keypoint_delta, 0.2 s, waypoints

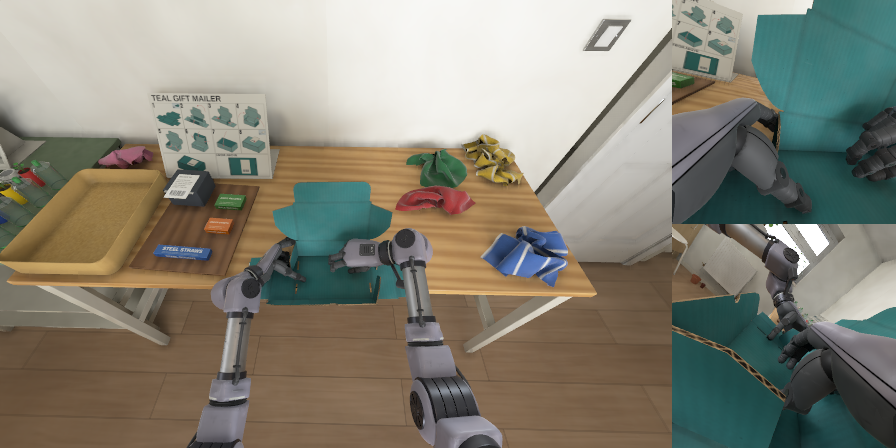R 22 681 369, -40 90 18, -91 -41 -1, 39, tips 16 22 124, 23 77 125, 5 76 125, -11 40 66, -27 38 59. L -105 683 399, 78 59 20, 14 15 -98, 96, tips 15 13 123, 26 -107 124, 5 -107 126, -11 -40 66, -27 -38 60. Base. Head 0 52. Camera 1529, 0 79 62, 100 0 0

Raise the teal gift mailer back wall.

R500511496510506499484492499t500485502i500500499r500500501l500500500 L501511496497507505499497503t500499500i500502501r500499500l500500500 B500500500 E502502
